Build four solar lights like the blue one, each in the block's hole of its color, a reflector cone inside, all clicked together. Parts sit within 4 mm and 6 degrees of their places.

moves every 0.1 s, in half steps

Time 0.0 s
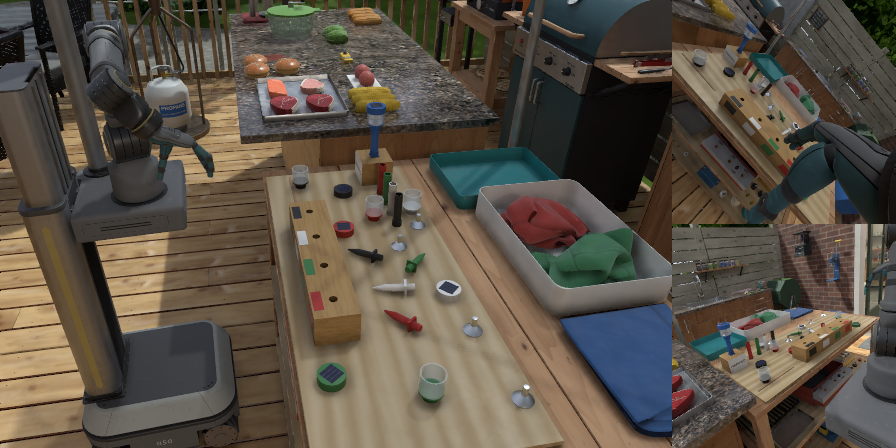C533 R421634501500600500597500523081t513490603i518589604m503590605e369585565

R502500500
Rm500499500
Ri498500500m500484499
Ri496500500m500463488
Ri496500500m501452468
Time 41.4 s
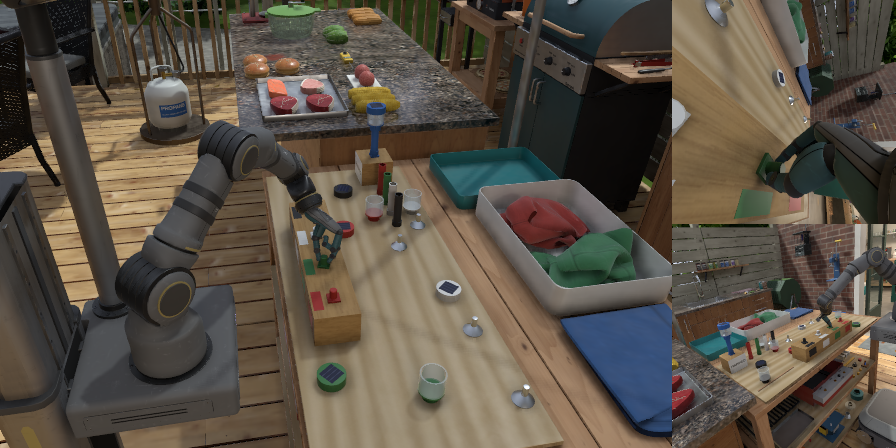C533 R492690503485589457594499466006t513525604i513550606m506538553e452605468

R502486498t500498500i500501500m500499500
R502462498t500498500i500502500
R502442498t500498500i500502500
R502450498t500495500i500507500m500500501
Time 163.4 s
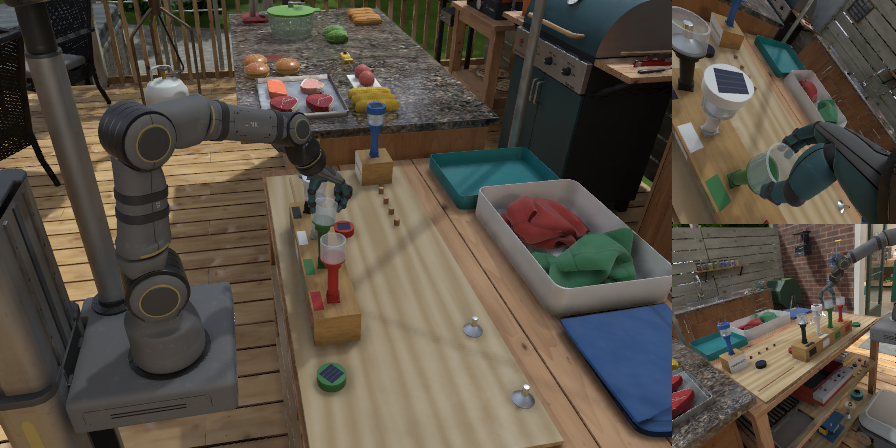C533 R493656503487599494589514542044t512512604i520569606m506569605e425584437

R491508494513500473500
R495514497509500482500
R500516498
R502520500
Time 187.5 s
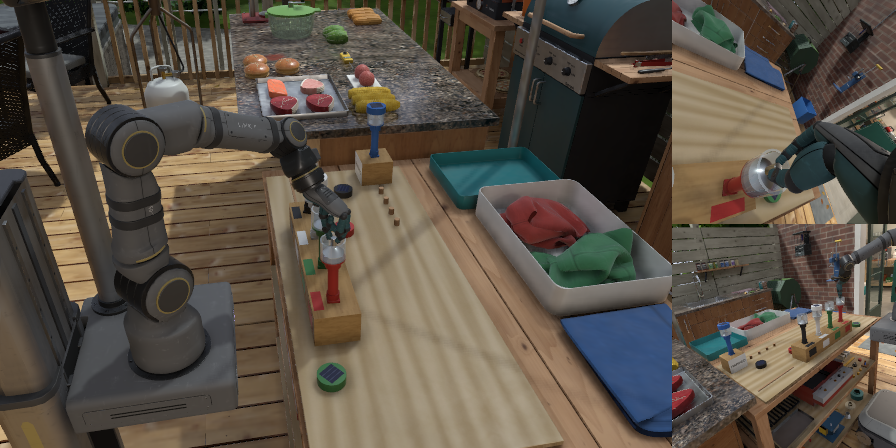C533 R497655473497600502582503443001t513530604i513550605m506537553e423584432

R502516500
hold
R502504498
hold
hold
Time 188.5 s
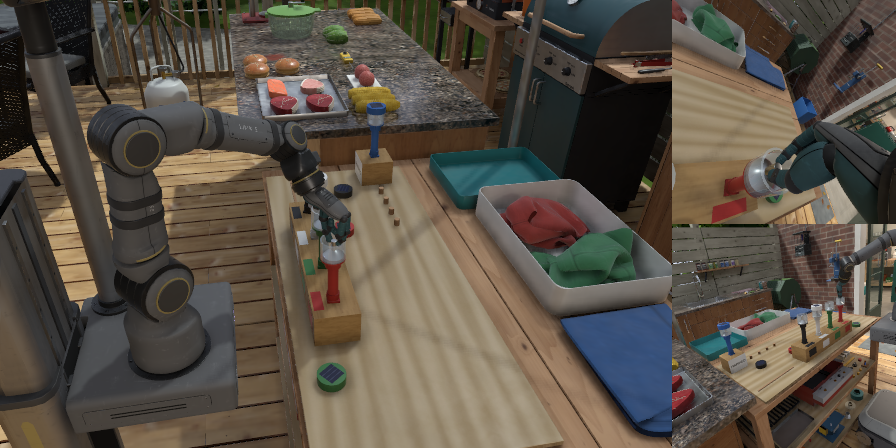C533 R497656474498600502582503443003t513529604i513551605m506537553e423584432

R502452498t500498500i500502500
R502426498t500497500i500503500
R502436500t500491500i500507500m500500502
Ri500506500m500499506
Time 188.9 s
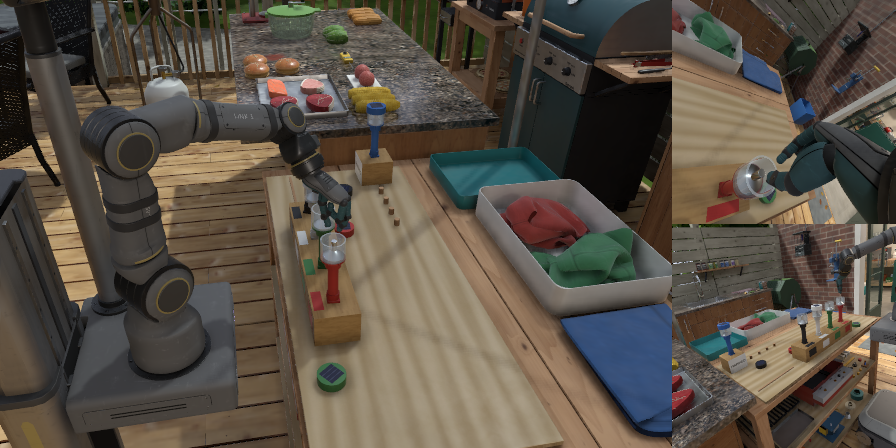C533 R497646473498600503582503443008t513526604i513555605m506537553e421584430

hold
Rm500499506
Rm500500504
Ri500501500
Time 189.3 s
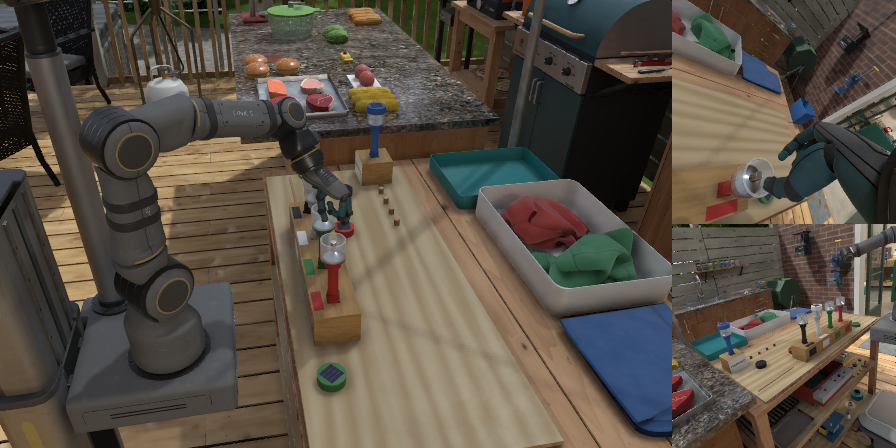C533 R497645474497600502582503443016t513519604i513559605m506536560e421584430

Rt500496501i500505501m499501505
Rt500488501i502515502m499504519
R502498498t500478501i504524501m498523537
Rt500475498i505524498m500542538
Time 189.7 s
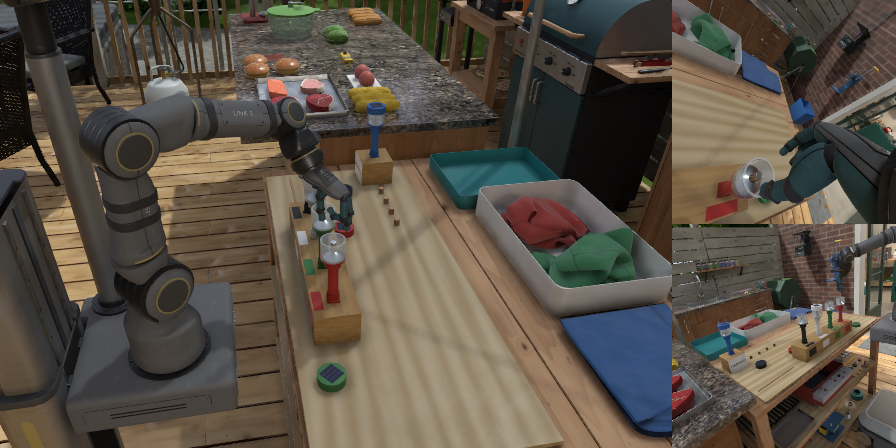C533 R497645474497600502582503443034t513509606i515573607m505539580e421584430

Rt500480497i505516497m500544526
Rm502534509
Rt500495499m501519501
hold
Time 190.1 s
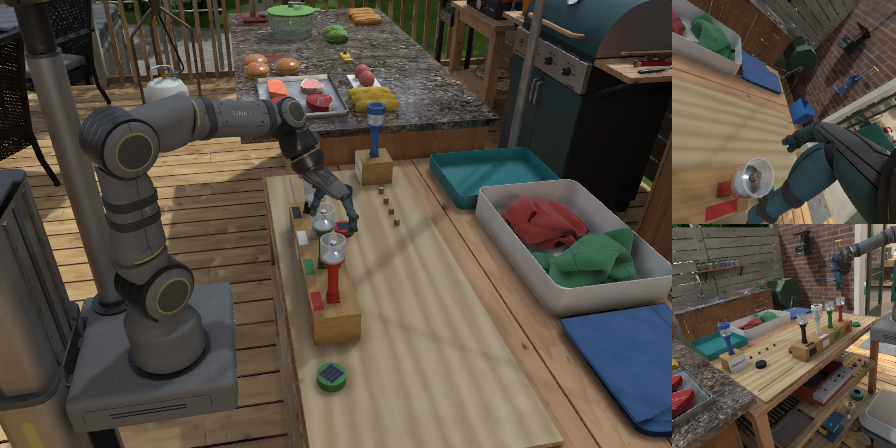C533 R497645473497600502582503443081t513490603i519585606m505585606e421584430

hold
Ri501504499 B500502500
B499508500
B497517500
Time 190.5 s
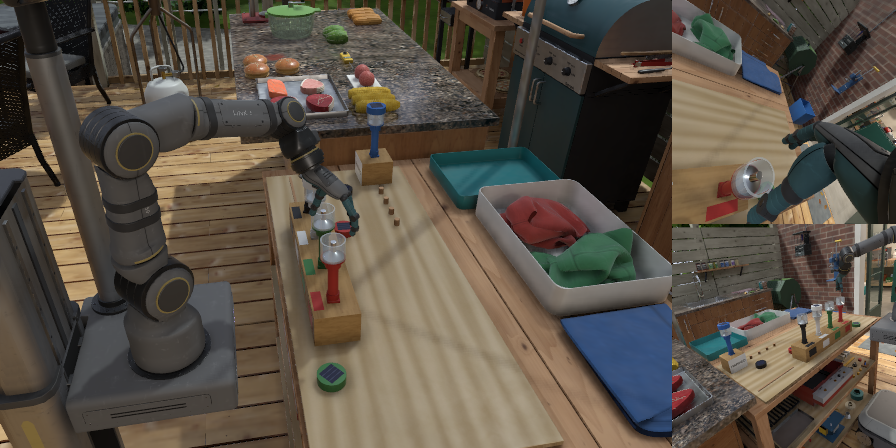C533 R497645474497600503582504443081t513490603i520586605m505589605e421584431

B496528500
B495538500
B494546500
B492552500
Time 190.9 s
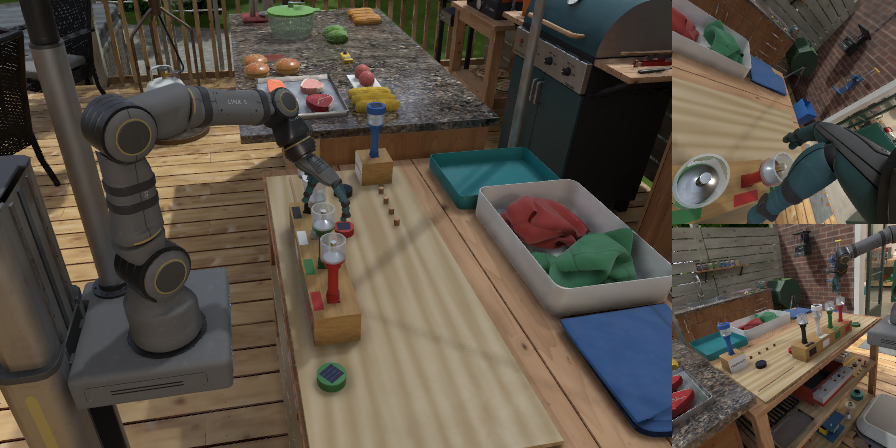C533 R492645489497600503582504443081t513490603i520589604m505589605e416584445

B491559500
B491564500
B490567500
B490569500
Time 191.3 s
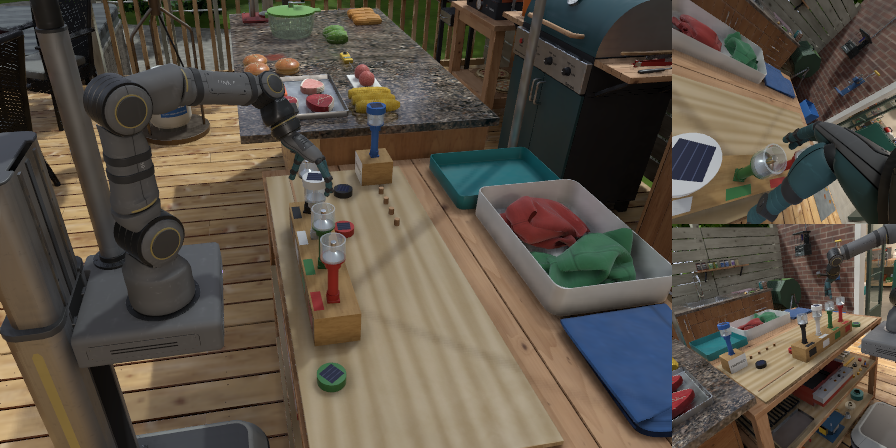C533 R484645514497600502582503443081t513490603i520589604m505589605e407584470

B490570500
B490568501
B490565500
B491562500
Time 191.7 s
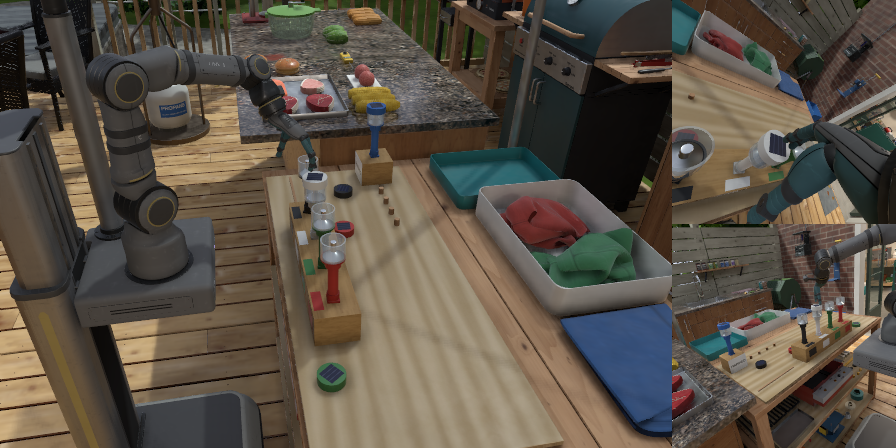C533 R474645542498600502582503443081t513490603i520589604m505589605e398584498

B492557500
B493550500
B494541500
B496533500
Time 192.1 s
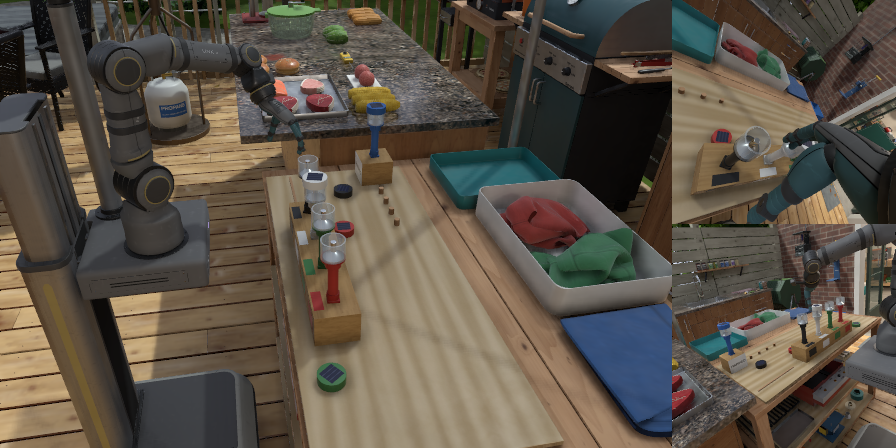C533 R467645563498600502582503443081t513490603i520589604m505589605e391584519

B497524500
B498514500
hold
hold
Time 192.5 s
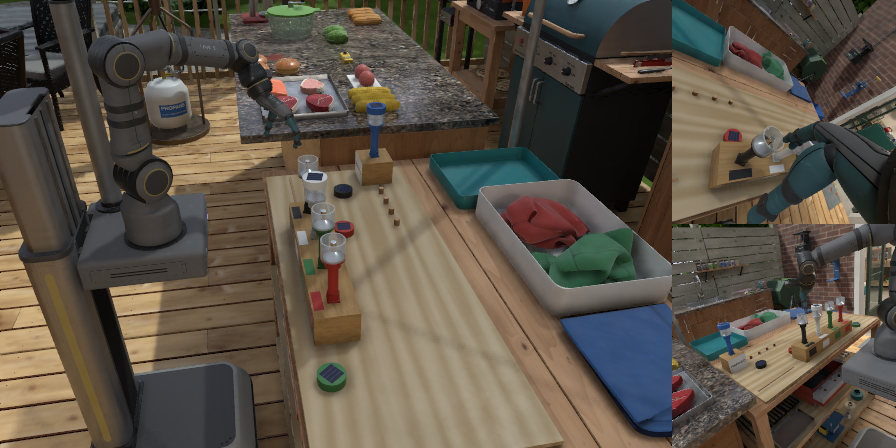C533 R465645569498600502582503443081t513490603i520589604m505589605e388584525

hold
hold
hold
hold
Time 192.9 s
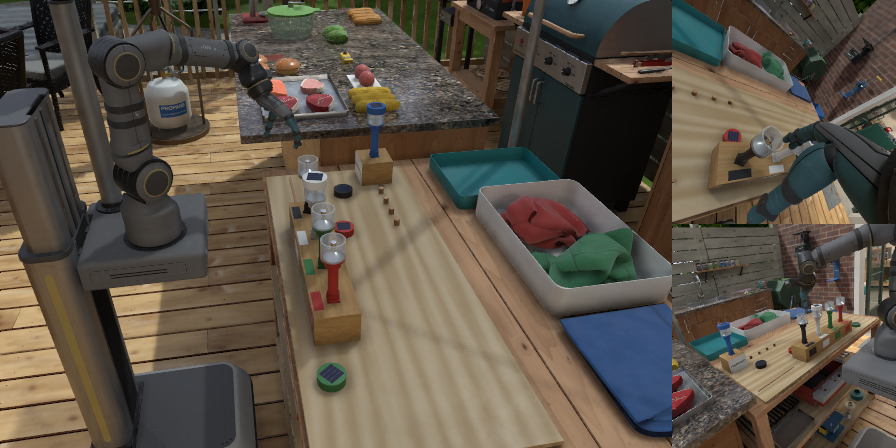C533 R465645569498600502582503443081t513490603i520589604m505589605e389584525

R520482496500512500500t500501500i500498500m500498500
R542468496500524500500t500504501i500495501m500495500
R578476494498532500500t500506501i500495501
R604502493498534498500i500498500m500495500
